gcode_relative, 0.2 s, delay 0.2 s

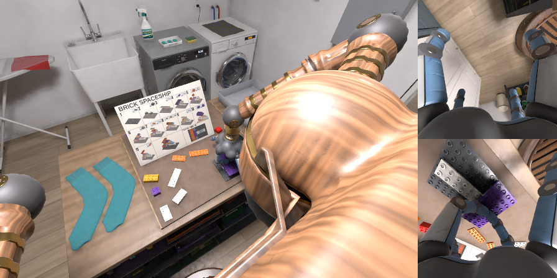R 356 -518 919, 0 0 -100, 36 93 0, 0, tips 0 -10 163, 144 0 160, 0 7 163, -145 0 158. L 554 476 1067, 0 0 -100, 0 -100 0, 195, tips 0 110 179, 110 0 179, 0 -110 179, -110 0 179. Base. Head -50 48. Camera 86 -63 1669, 43 -50 -75, -76 -65 0

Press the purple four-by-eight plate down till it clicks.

T1 G91 G1 X0.2 Y0.2 Z-6.8
T1 M100 (thumb) 0.0 4.5 -3.8
T1 M100 (index) -0.5 0.0 0.9
T1 M100 (middle) 0.1 -7.0 -5.7
T1 M100 (ring) 4.6 0.0 2.9
T2 G91 G1 X-0.2 Y0.3 Z0.0
